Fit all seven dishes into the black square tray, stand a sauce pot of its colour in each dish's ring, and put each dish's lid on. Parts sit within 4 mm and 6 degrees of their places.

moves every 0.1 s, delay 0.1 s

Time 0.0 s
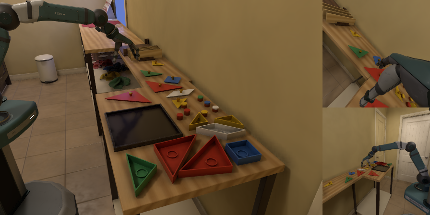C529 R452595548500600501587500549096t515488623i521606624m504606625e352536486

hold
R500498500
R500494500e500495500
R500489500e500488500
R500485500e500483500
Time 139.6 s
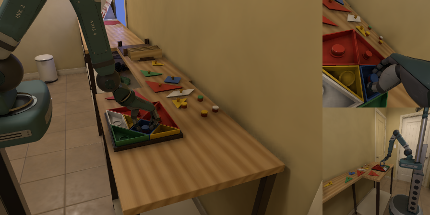C529 R483626438500600500595500532031t515523625i521570626m504570625e436488418

R507480510500498500500
R517487521500496500500
R526494533500494501500
R531498541500493501500
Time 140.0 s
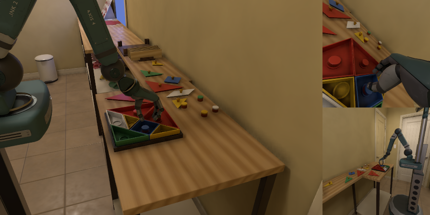C529 R490618446500600500593500537032t515523625i521570626m504570625e431485419

R533500544500493500500
R533500545500494499500
R533500545501494499500
R533500545501495500500
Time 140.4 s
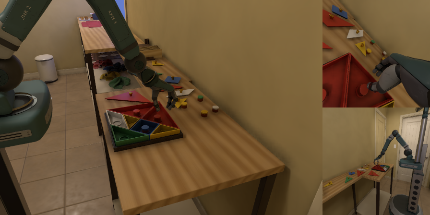C529 R504618466500600500589500546032t515523625i521570626m504570625e437492427

R533500545500495500500
R533500544500495499500
R530500540501496499500
R526500535
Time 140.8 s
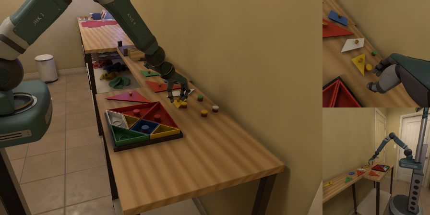C529 R517618482499600499586501552032t515523625i521570626m504570625e443499433

R518502526501498499500
R511505516
R505503507
R502501502
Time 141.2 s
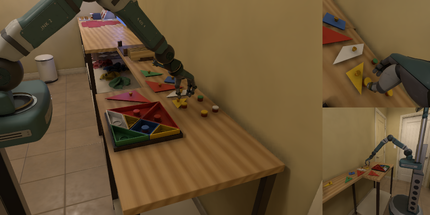C529 R524620492500600500584500554032t515523625i521570626m504570625e447507439

hold
hold
R500509499t500495499i500505499m500505500
R501518498m500506500
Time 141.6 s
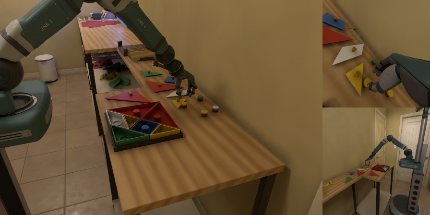C529 R524621492500600500584500554033t515523625i521571626m504571625e448508439

R501521498t500496500
R501518499i500502500
R500511500
hold
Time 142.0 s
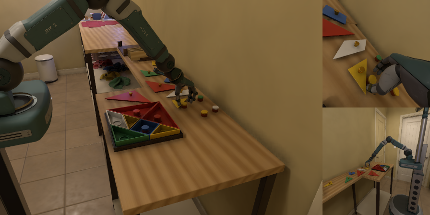C529 R525628492500600500585500553042t515519624i521575625m504576625e450512441

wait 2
Rt500506500i500496500m500496500
hold
Rt500506500i500496500m500496500
Rt500505500i500496500m500496500
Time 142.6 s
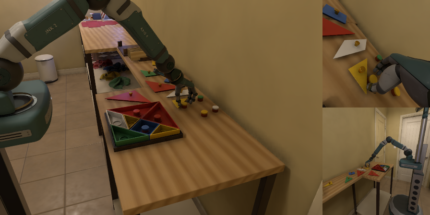C529 R525629492500600500585500553035t515522625i521572625m504573625e450513441

Rt500505500i500496500m500496500
Rt500504500i500496500m500496500
Rt500505500i500496500m500496500
Rt500504500i500496500m500496500
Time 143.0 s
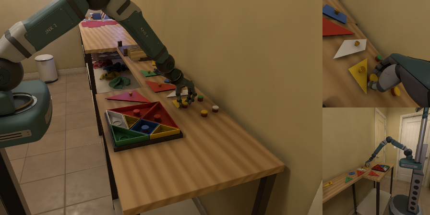C529 R525629492500600500585500553024t516528625i521567625m504568625e450512441

Rt500500499i500501500m500496500
Rt500503499i500499500m501500500
Rt500508498i500496499m500499499
Rt500506499i500497500m500500499
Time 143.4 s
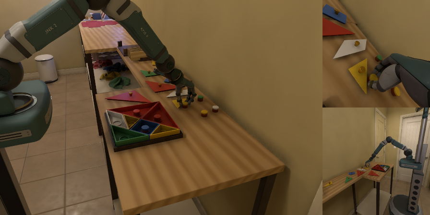C529 R525629492500600500585500553022t516529624i521566625m504566625e450512441

Rt500504499
Ri500498499
Rt500504499i500497499m500498500
hold
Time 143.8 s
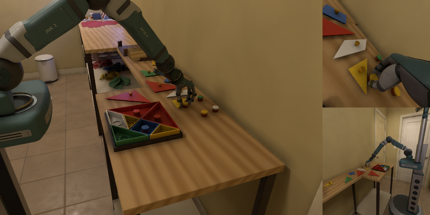C529 R525629492500600500585500553021t515530624i521566626m504567625e450512441

hold
R500499500
R500494500t500505499e500494500
R500488500e500488500
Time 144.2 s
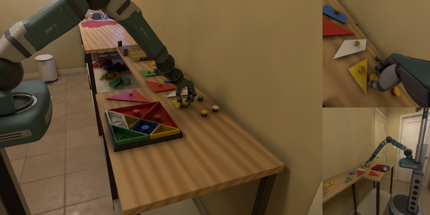C529 R525628492500600500585500553021t515530624i521566625m504567625e450512441

R500482500i500497499m500498499e500483500
R500477499e499479499
R500475500e499477499
R500477500e499478500
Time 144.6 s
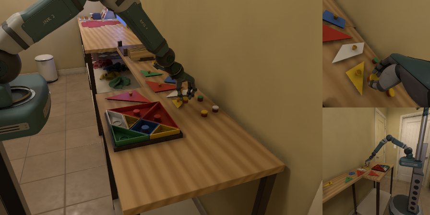C529 R525619492500600500585500553021t515530624i521566625m504566625e450502440

R500479500e500480500
R500480500e500480500
R500480500t501506498i500497499m501498499e500480500
R500481500e501481500
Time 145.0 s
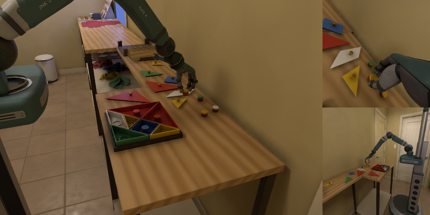C529 R525611492500600500585500553021t515530624i521566625m504566625e450496440

R500481500e500481500
R500482500t501506499m500497499e500481500
R500480499e500480500
R500480499e500480500
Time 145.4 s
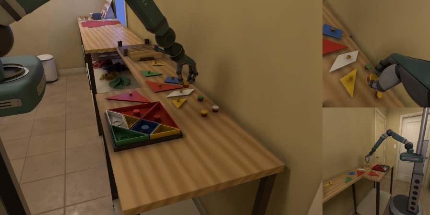C529 R525603492500600500585500553021t516530624i521566625m504566625e450487440

R500480500e500480500
R500480500e500480500
R500480500e500480500
R500482500e501482501
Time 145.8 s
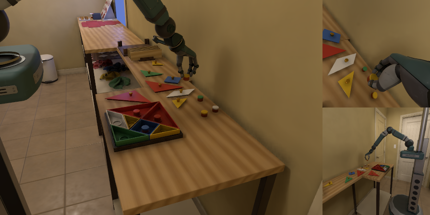C529 R525593492500600500585500553021t516530624i521566625m504566625e450476440

R500487500e502485501
R500493500e502491501
hold
hold
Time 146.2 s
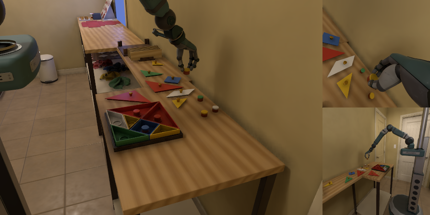C529 R525588492500600500585500553021t516530624i521566625m504566625e451472441

hold
hold
hold
R491504493
R481509486500501500500
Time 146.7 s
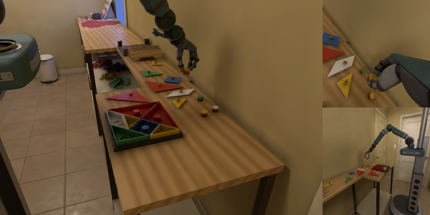C529 R524588492500600500585500553021t516530624i521566625m504566625e450471440

R472513479
R467516474
R463518472500501501500
R462519471500501501500
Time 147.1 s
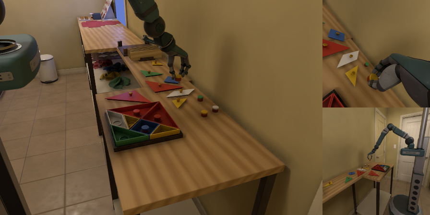C529 R513594483501600500585499553021t516530624i521566625m504566625e449468439

R462519471500501500500
R462519471500501500500
R461519471500501501500
R461520471499501501500
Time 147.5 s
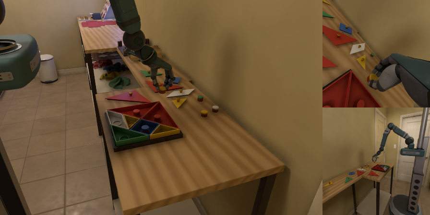C529 R494603469501600501586499551021t516530624i521566625m504566625e449467437

R462520471500502501500
R462519471
R465517473500502500500
R469517476
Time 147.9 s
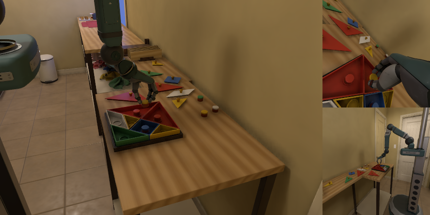C529 R478611456500600500587500548021t516530624i521566625m504566625e452471437

R479516483
R488514490
R495508495500501501500
hold
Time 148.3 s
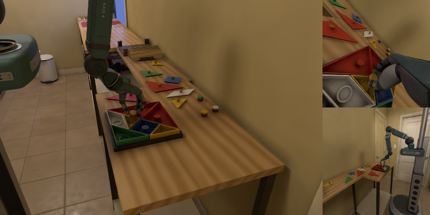C529 R469618450500600500588500547021t516530624i521566625m504566625e456478438

R500500500
hold
hold
hold
hold
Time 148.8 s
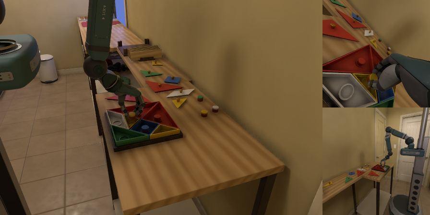C529 R470618450500600500588500547021t516530624i521566625m504566625e456478438

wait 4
R499504498
R498509497
R498511498
R499510500
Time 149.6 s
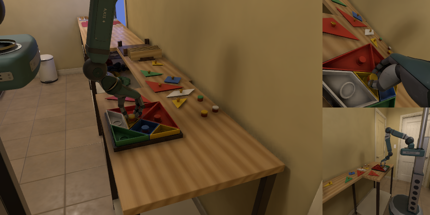C529 R469620449500600500588500547021t516530624i521566625m504566625e457480438

R500506500
hold
hold
hold
Rt500503500i500498500m500498500
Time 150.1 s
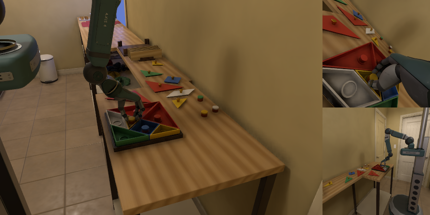C529 R469623449500600500588500547021t516530624i521566625m504566625e458483439

Rt500501500i500499500m500499500
Rt500498500i500502500m500502500
Rt500497500i500504500m500504500
hold
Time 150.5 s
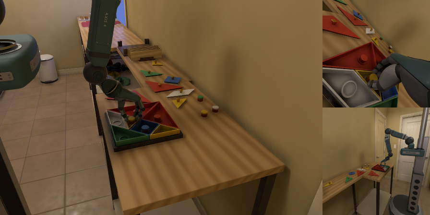C529 R469623449500600500588500547024t516529625i522567625m504567625e458483439

Rt500496500i500501500m500501500
hold
hold
Rt499499500
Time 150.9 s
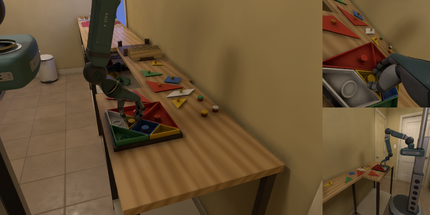C529 R469623449500600500588500547030t515524625i522570625m504569625e458483439

Ri500501500
Rm500501500
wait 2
R505491502500500500500
R513484504
R528488508500501500500
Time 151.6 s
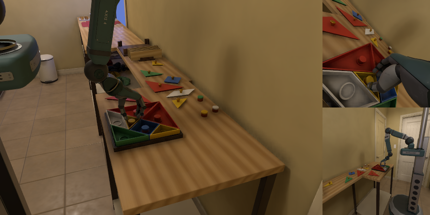C529 R471620450500600500588500547031t515524625i522570625m504570625e458481439

R543496513500502500500
R552499516500502500500
R555499517500502500500
R556499517500502500500
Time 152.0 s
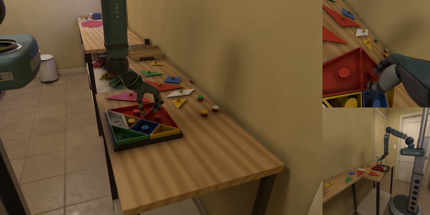C529 R492618457499600500590501544031t515524625i522570625m504570625e458478435

R557499517500502499500
R557500517500502499500
R556500517
R555499516500502499500
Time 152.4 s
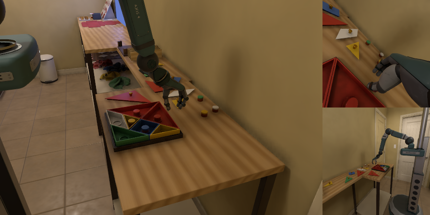C529 R514618464499600500591501542031t515524625i522570625m504570625e460482435

R555499516
R551500515
R544501513500501499500
R532502510
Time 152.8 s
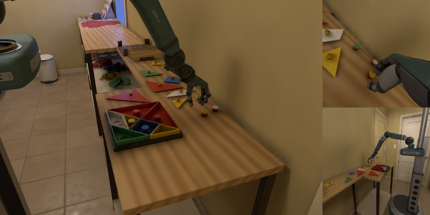C529 R539618472499600500592501540031t515524625i522570625m504570625e465496435

R520504506
R510504503
hold
hold
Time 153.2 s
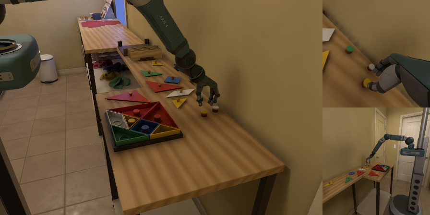C529 R545620474500600500592500540031t515524625i522570625m504570625e466501435

hold
hold
R499509498t500494499i499505500m500505500
R499518497500501500500
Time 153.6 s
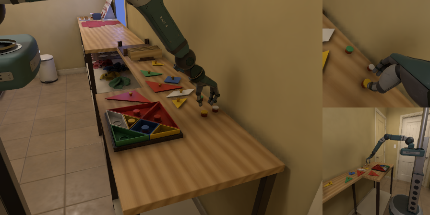C529 R545621473500600500592500540033t515523625i521571625m504571625e467502435

R499521498t500495500i500504500
R500518500
R500511500
hold
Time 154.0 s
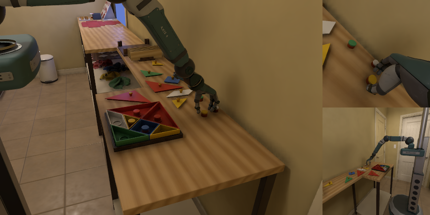C529 R545629473500600500592500539042t515518624i521575625m504575625e468508436

hold
hold
Rt500507500i500496500m500495500
hold
Rt500506500i500496500m500495500
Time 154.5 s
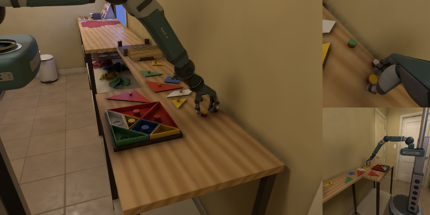C529 R545628473500600500592500539034t515523625i521572625m504572625e468508436

Rt500505500i500496500m500495500
Rt500505500i500496500m500495500
Ri500496500m500495500
Rt500505500i500496500m500495500
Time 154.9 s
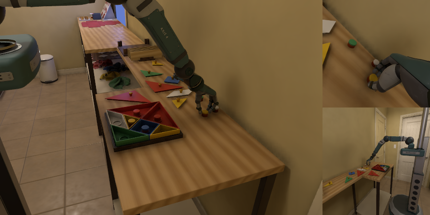C529 R545628473500600500592500539024t515528625i521568625m504566625e468508436

Rt500500499i500496500m500499500
Ri500496500m500501499
Rt500503499i499500500m500498499
Rt501509498i500499499m500497499
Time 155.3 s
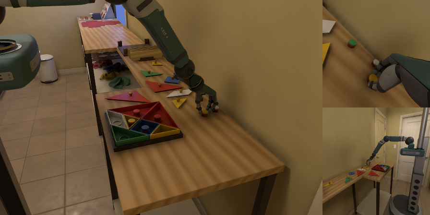C529 R545628473500600500592500539023t515527624i521565625m504566625e468508436

Rt501508499
Rt500506499
hold
hold
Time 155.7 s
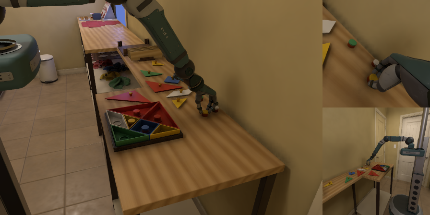C529 R545628473500600500592500539021t515530624i521566625m504565625e468508436

R500487500i499497500m500497499
R498475498
R490470491500501500500
R480473483t500506499i500497499
